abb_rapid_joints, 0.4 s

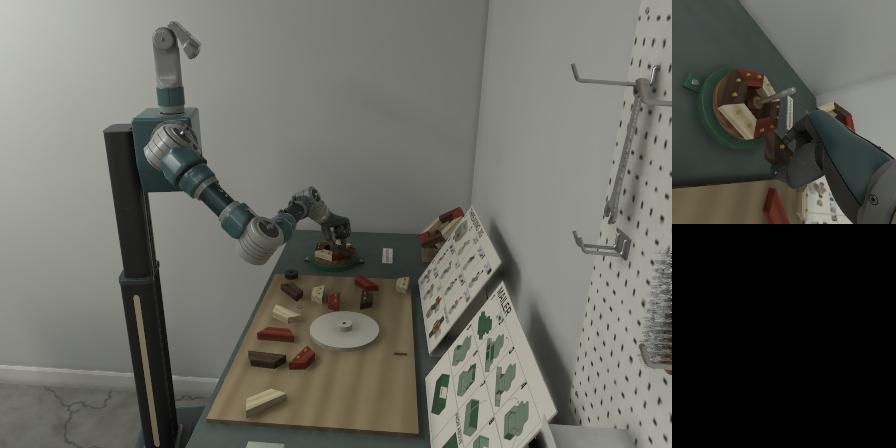R joints 46 29 -71 104 23 -62 13, 540 23 953, 31 -22 -92, 60 80 1, 18, tips 15 23 124, 15 67 125, 7 45 64, -10 42 56, -22 42 51. Torso joints 833. Base. Camera 328 -1614 1648, 11 93 -35, 99 -12 0
MoveAbsJ [46.5,29.1,-70.9,104.2,22.7,-62.1,13.0], vmax, fine, tool0;
g_MoveTo 17.6;
Set_thumb [15.2,23.2,123.9];
Set_index [15.0,66.8,125.2];
Set_middle [6.8,44.7,63.5];
Set_ring [-9.6,41.8,56.1];
Set_little [-21.9,41.9,51.3];
Set_torso [833.4];
Set_base [0.0,0.0,0.0];

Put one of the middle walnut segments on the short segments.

MoveAbsJ [48.4,14.6,-68.4,91.3,13.6,-72.9,24.5], vmax, fine, tool0;
g_MoveTo 2.1;
Set_thumb [16.1,38.1,120.3];
Set_index [17.0,52.4,121.0];
Set_middle [6.8,44.8,63.4];
Set_ring [-10.6,43.7,55.3];
Set_little [-21.5,41.6,51.6];
Set_base [0.0,-0.1,0.0];
